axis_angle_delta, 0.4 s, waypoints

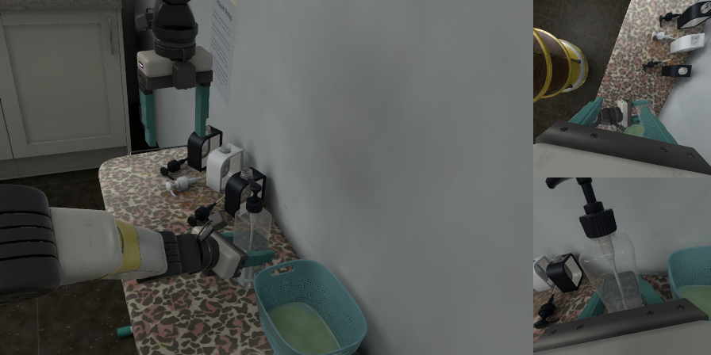R 876 99 806, 84 34 -42, 37 -93 0, 57. L 726 156 1060, -1 0 -100, 99 15 -1, 80. Camera 553 -577 1467, 37 75 -55, 92 -38 9

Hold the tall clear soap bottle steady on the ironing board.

right position: -7.1 0.5 1.1; rotation: -0.12 -0.99 0.10 0.1; gripper: 5.3
left position: 0.4 -2.2 -1.2; rotation: 0.00 -0.03 -1.00 10.4
